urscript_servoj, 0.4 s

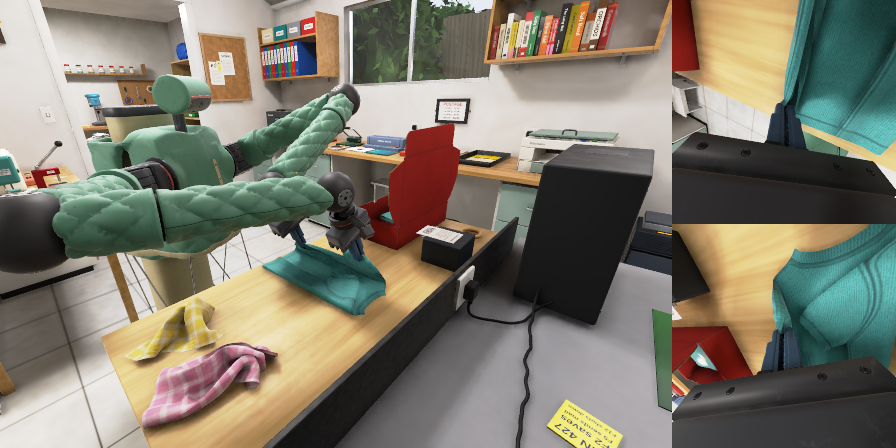R joints 105 50 -102 108 -76 63 -104, 779 -167 79, 15 37 -92, -33 -85 -40, 4. L joints 117 9 -111 117 103 -88 79, 563 -88 46, 14 38 -92, -34 -85 -40, 2. Torso joints 446. Base. Camera 1003 -838 468, -36 85 -39, 92 38 -2
servoj([1.8291, 0.8796, -1.7831, 1.8856, -1.3332, 1.1056, -1.8128]) # right
rq_move(246) # right
servoj([2.0395, 0.1558, -1.9413, 2.0399, 1.7936, -1.5289, 1.3753]) # left
rq_move(250) # left
set_torso([0.446])
set_base([0.000, 0.000, 0.0000])

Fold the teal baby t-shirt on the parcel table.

servoj([1.7678, 1.0087, -1.7446, 1.9397, -1.3073, 0.9825, -1.9086]) # right
rq_move(244) # right
servoj([2.0683, 0.0482, -1.9809, 1.9992, 1.8129, -1.6121, 1.4081]) # left
rq_move(246) # left
set_torso([0.447])
